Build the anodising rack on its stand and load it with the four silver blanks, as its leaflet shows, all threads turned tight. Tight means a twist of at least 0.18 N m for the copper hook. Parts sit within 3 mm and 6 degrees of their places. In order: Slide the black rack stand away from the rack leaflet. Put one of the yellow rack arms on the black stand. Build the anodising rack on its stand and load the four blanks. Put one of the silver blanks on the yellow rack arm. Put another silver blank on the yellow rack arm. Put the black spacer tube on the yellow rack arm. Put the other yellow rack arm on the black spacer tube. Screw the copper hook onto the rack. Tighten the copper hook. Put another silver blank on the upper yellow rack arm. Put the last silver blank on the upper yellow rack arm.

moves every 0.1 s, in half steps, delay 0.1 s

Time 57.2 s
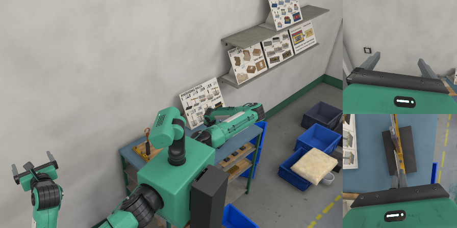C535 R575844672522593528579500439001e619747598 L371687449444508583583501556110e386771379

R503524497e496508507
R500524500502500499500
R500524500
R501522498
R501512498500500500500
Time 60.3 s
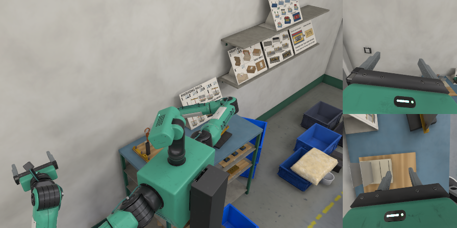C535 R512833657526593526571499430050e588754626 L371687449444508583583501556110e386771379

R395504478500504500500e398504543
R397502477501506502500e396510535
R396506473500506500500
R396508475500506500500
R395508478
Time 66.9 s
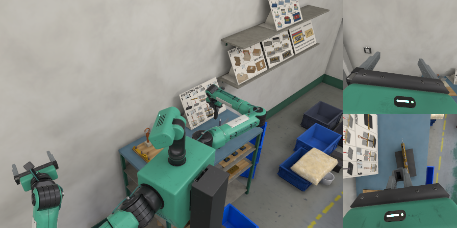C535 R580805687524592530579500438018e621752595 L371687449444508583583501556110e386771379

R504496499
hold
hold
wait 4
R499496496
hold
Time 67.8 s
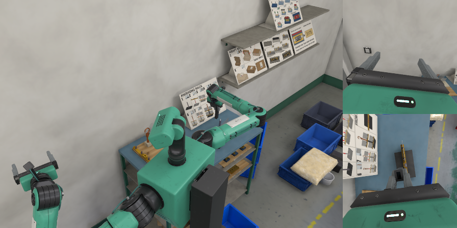C535 R580805687524592530579499439018e622751595 L371687449444508583583501556110e386771379

hold
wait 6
R518500497
R534500497501502502500
R541504498
R535506499
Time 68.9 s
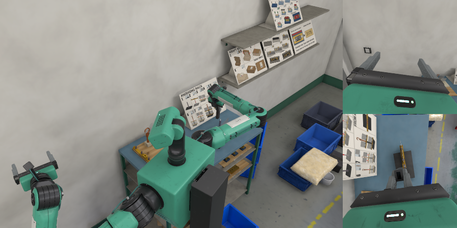C535 R583805687524592530579500438018e623751593 L371687449444508583583501556110e386771379

R522514498
R508518498e502504499
R499522498e501506502
R499522498e501504502
R501520498e501500502
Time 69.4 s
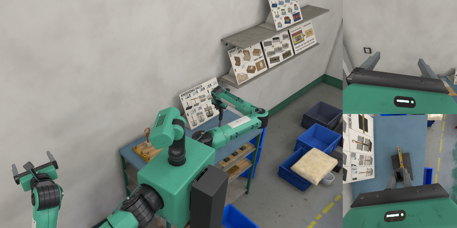C535 R588809687524593530579500438018e624752591 L371687449444508583583501556110e387771378

R501516498e501500502
R501508498e498502499
hold
hold
R501520498
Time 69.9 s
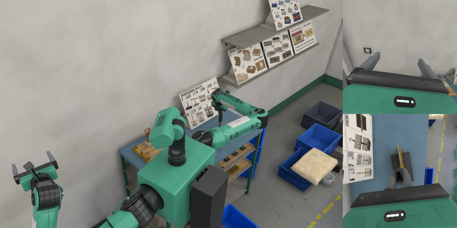C535 R588813687523593530579500438018e624752591 L371687449444508583583501556110e387771378

R501542498
R501564498
R501576498e491506515 Le500502500
R501580498e488506518
R501576498e486504518
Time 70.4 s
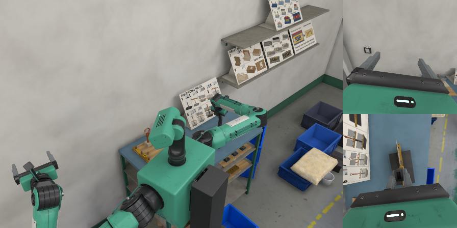C535 R588826687523593530579500438018e622752593 L371687449444508583583501556110e387771378

R499564498e488504518
R501548498
R501534498
R501522498
R499510498
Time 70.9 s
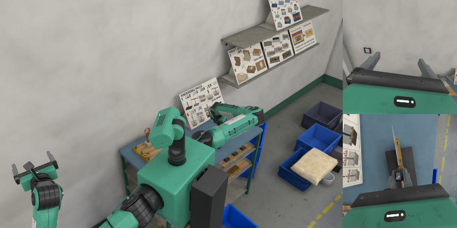C535 R588842687523593530579500438018e619753598 L371687449444508583583501556110e387771378

R499502498500500500528
hold
R501500498
hold
hold
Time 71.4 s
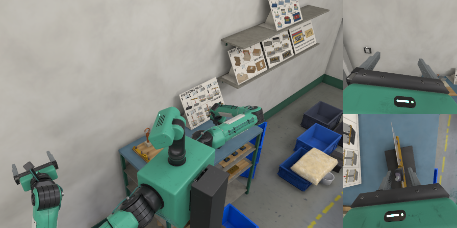C535 R588843687523593530579500438046e619753599 L371687449444508583583501556110e387771378

hold
R499474496
R498450494
R498442492
R497450490e512500482
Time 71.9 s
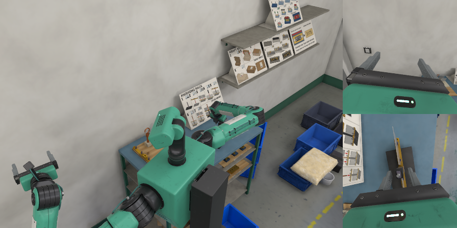C535 R588837686523593530579500438046e620752597 L371687450444508583583501556110e387771378

R489468480500496500500e512502482
R477488469500492500500e511502480
R453504454500488500500e507500488
R430512446500482500500e503498495
R415514444500478500500e497498505
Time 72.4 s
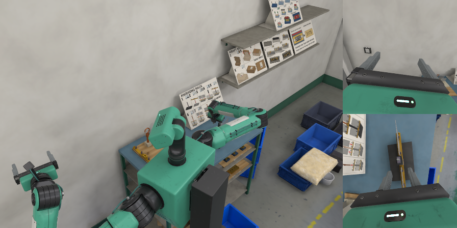C535 R580833679521593531583500444046e623752592 L371687449444508583583501556110e387771378

R407514446500474500500e491498513
R404516448498472501500e487500522
R403516451498470501500e480498528
R401518451498468501500e476500535
R401518453500468500500e469502539
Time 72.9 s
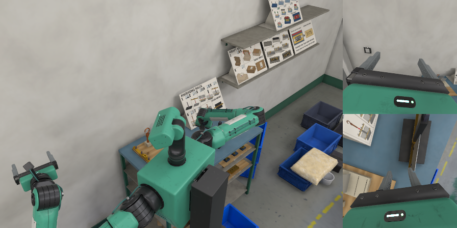C535 R555837665513593535594500466046e620752596 L371687449444508583583501556110e387771378

R401518453500468500500e466502544
R400516456498466501500e459500550
R398516456498464501500e451504552
R396516459500464500500
R397516461501466502500
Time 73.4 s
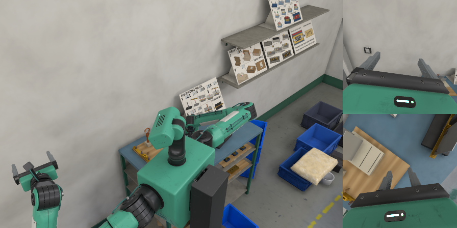C535 R528842653502593537600499497046e610753609 L371687449444508583583501556110e387771378

R399518460498466501500
R397518463498464501500
R395518463498464501500
R394516466501466502500
R394516467501468502500
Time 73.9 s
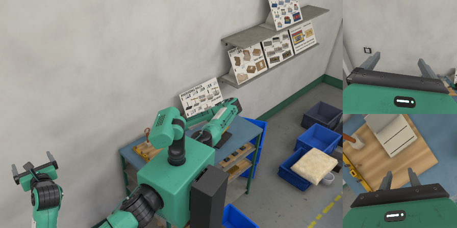C535 R503847644491593535597499526046e592754624 L371687449444508583583501556110e387771378

R394516467500468500500e405508547
R395514471500470500500e399504543
R395514476500472500500
R393514478498474501500
R397514483498476501500
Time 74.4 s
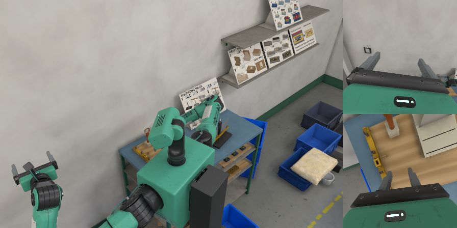C535 R472852635481593531584499554046e566757635 L371687449444508583583501556110e387771378

R406512487500480500500
R428508494501486502500
R452504498501490502500
R477500500
R492498500
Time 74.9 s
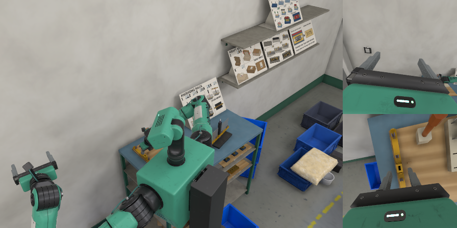C535 R452855633477593528576499565046e545760639 L370687449444508583583501556110e387771378

R498498501
hold
hold
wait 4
R504500501
hold
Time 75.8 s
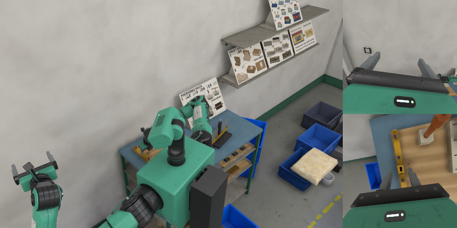C535 R451855633477593528576500565046e544760639 L371687449444508583583501556110e387771378

hold
hold
R502514501500498500491
R504530501
R504538501499500502500
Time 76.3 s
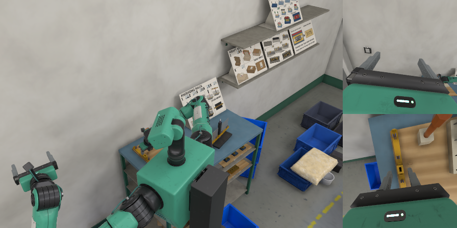C535 R452856634477593527575499566044e544760639 L371687449444508583583501556110e387771378

R502538501
R502536501
R502532499
R501526498
R502520499
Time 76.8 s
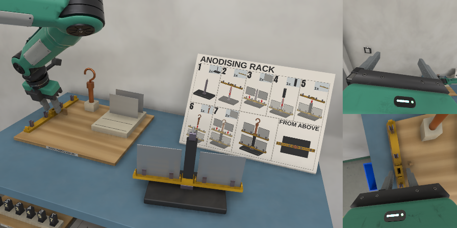C526 R403625485510593535596501471037e454524411 L203446455540508591592501460110e151530403

R501512498
hold
hold
R501498498500500500463
hold
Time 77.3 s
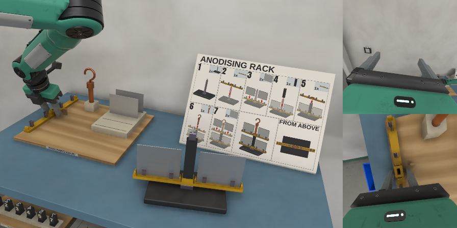C526 R402628485510593535596501471037e454525412 L203446455540508591592501460110e151530403

hold
hold
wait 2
R501476498
R501456496e506476496
R499452489500502500500
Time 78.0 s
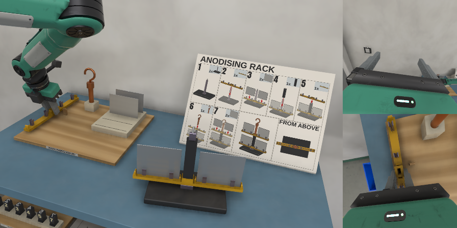C526 R402627485510593535596500471022e454525411 L203446455540508591592501460110e151530403

R499460477500504500500
R503464453500510500500
R510462430500514500500
R522458412500520500500
R536456407500524500500
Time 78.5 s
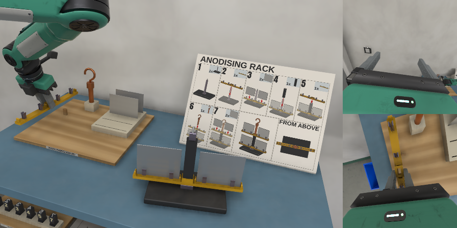C526 R404615473513593533593500464022e459520404 L203446455540508591592501460110e151530403

R553458408500526500500
R568460413500528500500
R578464420500532500500
R586468427500534500500
R593472433500534500500
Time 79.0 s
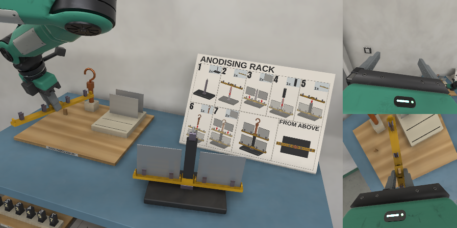C526 R420605451521593529580501441022e467515377 L203446455540507591592501460110e151530403

R597474439501534498500
R601476442501536498500
R602476444500536500500
R602476449500536500500e487494416
R604476451500536500500e486500426
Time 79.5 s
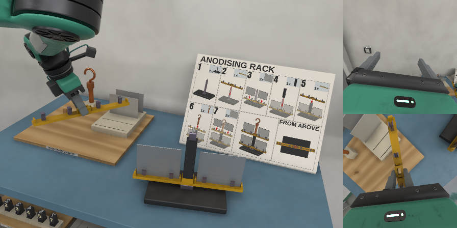C526 R447599436529593521557501418022e468511349 L203446455540508591592501460110e151530403

R605476454500536500500e485502436
R605474454499536497500e484502446
R604474456499534497500e487502456
R602474457501532498500e489500463
R603474455500532500500e489500467
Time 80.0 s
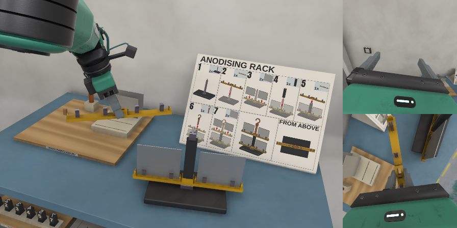C526 R475593424534593510528500404022e464512332 L203445455540508591592501460110e151530403

R603470455501532498500e490502472
R601466455501530498500e492502479
R599464454501528498500e494502486
R595464453500524500500e495502488
R585464456500522500500e495502488
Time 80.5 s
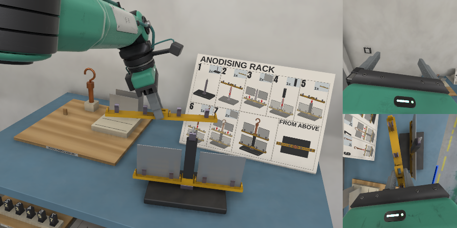C526 R502585413536593501501500400022e462512325 L203446455540508591592501460110e151530403

R564470464501516498500e499502497
R542476474499510497500e499502497
R524484485
R511490493501502498500
hold
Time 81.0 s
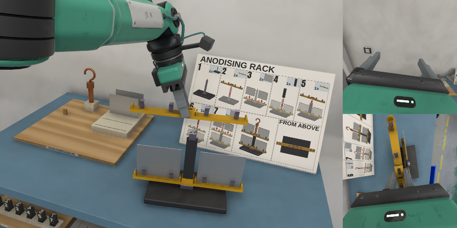C526 R515580406536593496491500400022e461512323 L203445455540508591592501460110e151530404

hold
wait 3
R496496499
R494496498
hold
hold
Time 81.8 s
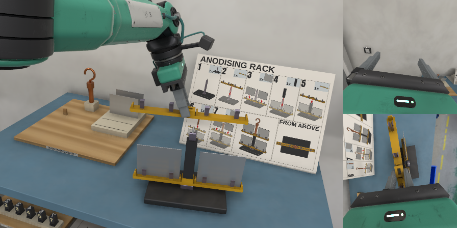C526 R515580406536593497490500400022e461512323 L203446455540508591592501460110e151530404

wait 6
R504498482
R511500466
R513504458
R510506461
R505512477
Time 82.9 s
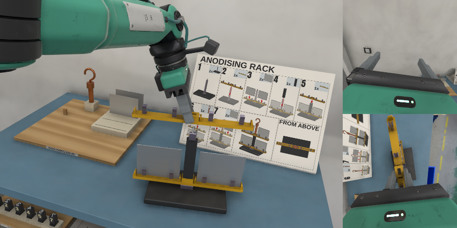C526 R517581400536593497490500400022e459512320 L203445454540508591592501460110e151530404

R501518492
R498520499
R498522499
R499520497e501506503
R499516496
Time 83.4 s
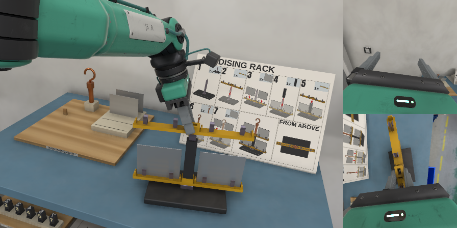C526 R518586398536593496490500400022e459512319 L203446455540508591592501460110e151530404

hold
R498500499
hold
hold
R498506499
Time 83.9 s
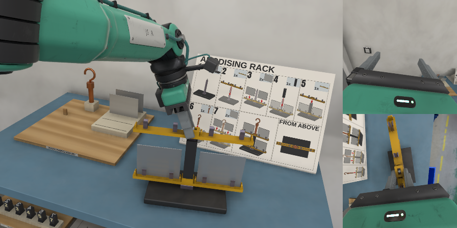C526 R518589398536593496490500400022e459512319 L203446455540508591592501460110e151530403

R498516499
R498512499
R498504499500500500520
hold
hold
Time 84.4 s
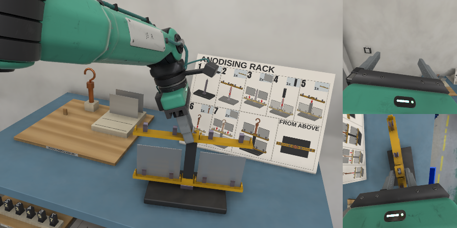C526 R518591399536593496490500400041e460512320 L203446455540508591592501460110e151530403

hold
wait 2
R499498497
hold
hold
R496476499
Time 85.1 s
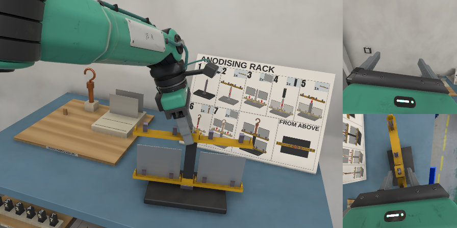C526 R518591398536593496490500400042e460512320 L203446455540508591592501460110e151530403

R492456499500500500503
R486452504
R481458513501502503500e500504500
R470458535501502504500e506510514
R458456554501502504500
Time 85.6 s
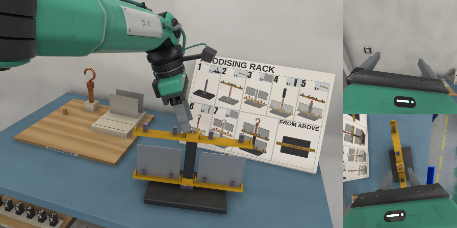C526 R516584399536593496490500400045e459512319 L203446454540508591592501460110e151530403

R444458570503502505500
R434464575502504507500
R430470582501504509500
R430480582501504509500
R428490586503504509500
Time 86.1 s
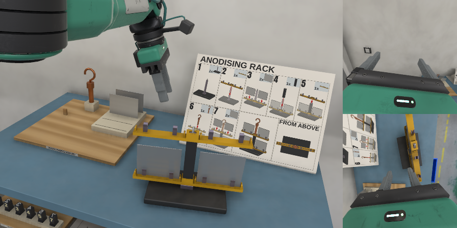C526 R501573418530595497487501401045e463512329 L203446455540508591592501460110e151530404

R428496586503506509500
R427500584501506511500
R427504584503504511500
R428508586503504509500
R429512584503504509500
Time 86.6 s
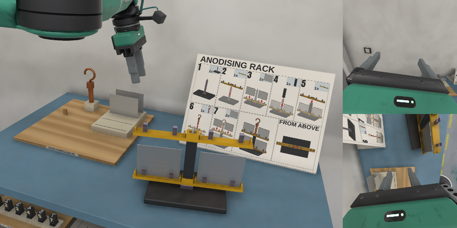C526 R482573441521598497482501402045e468511350 L203446455540508591592501460110e151530404

R426514586503506511500
R429516584503506511500
R429516584503504509500e494496592 Le500500500
R429516584503504509500
R429516584503504509500
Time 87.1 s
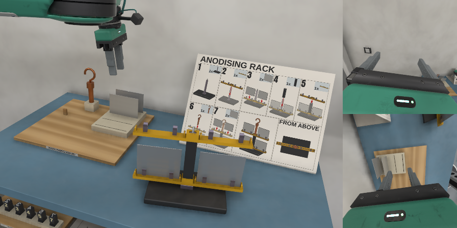C526 R462577464512599498477501403045e468510373 L203446455540508591592501460110e151530403

R430520582503504509500
R429520584503504509500
R431520583503504509500
R432518581502504507500e467502590
R436516574503504505500
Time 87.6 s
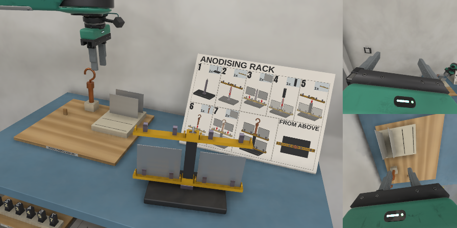C526 R445582484504600499474501403045e462512397 L203446455540508591592501460110e151530403

R451510556503502503500
R468508536
R484502518501500503500
R493500508
hold
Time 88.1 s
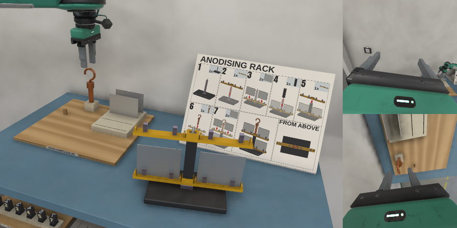C526 R432586500501600500472501404045e455513411 L203446455540508591592501460110e151530403

hold
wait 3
R503498497
hold
hold
R501500496
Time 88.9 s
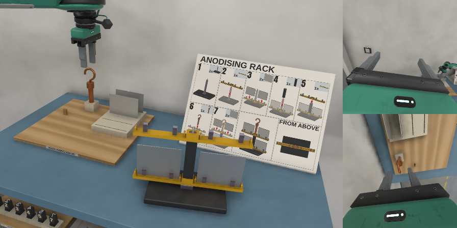C526 R432586501500600501472501404045e455513411 L203446455540508591592501460110e151530403

hold
R501502498
R502520501
R502540501
R502554501497498501500
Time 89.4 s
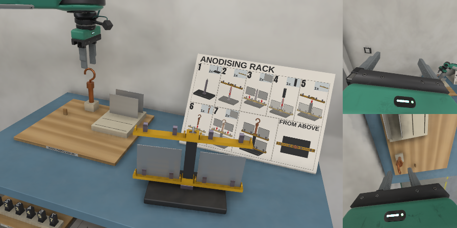C526 R433588501500600501472501404045e455514411 L203446455540508591592501460110e151530403

R502554501
R500546500
R501530498
R501512498
hold
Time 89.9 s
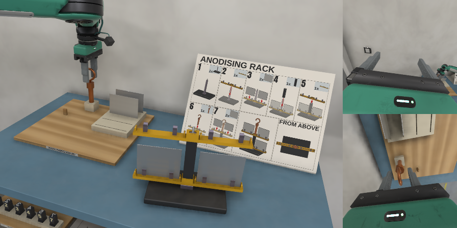C526 R433600501500600499473499404045e453519414 L203446455540508591592501460110e151530403

hold
R501498498502500501460
R501498498500500500460
R501500496500500500460
hold
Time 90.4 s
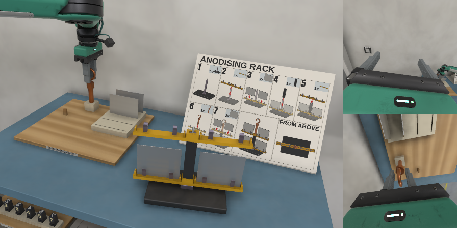C526 R433601501500600500473499404020e453519414 L203446455540508591592501460110e151530403

hold
hold
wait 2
R499476497
R499454497e503480499
R501444496e503472497
